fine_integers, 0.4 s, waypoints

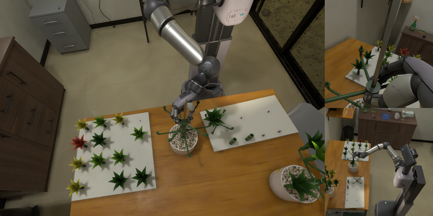R 603 -348 266, 59 -1 -81, 0 -100 2, 18, tips 13 22 104, 20 53 105, 6 54 106, -8 36 47. Base. Camera 827 -409 807, -48 -1 -88, 13 99 -9
60262,-34783,26601,29724,103,9669,1826,1276,2238,10417,1971,5264,10536,598,5384,10569,-845,3639,4744,0,0,0

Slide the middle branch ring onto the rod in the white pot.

60265,-34758,26647,29725,105,9673,2176,1268,1999,10435,2004,5488,10540,651,5621,10589,-843,3636,4752,1,-4,0
